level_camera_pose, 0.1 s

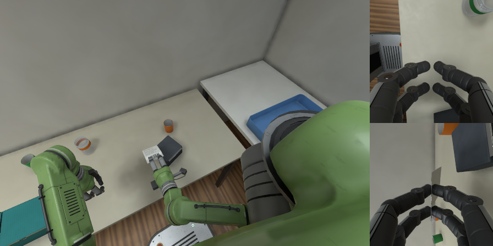R -130 662 288, -45 30 84, 14 95 -27, 0, tips 19 -4 146, 18 7 146, -18 5 146, -18 -6 145. L -349 661 167, 0 100 0, -47 0 88, 4, tips 19 10 147, 18 -10 147, -18 -10 147, -18 10 147. Base. Camera 852, 0 81 59, 100 0 0
R468666322455530584514595473000t500500500i500500500m500500500r500500500 L413665292500600500453500588004t500500500i500500500m500500500r500500500 B500500500

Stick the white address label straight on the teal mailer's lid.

Rt500512493i500483491m500483491r500517491 B501556501
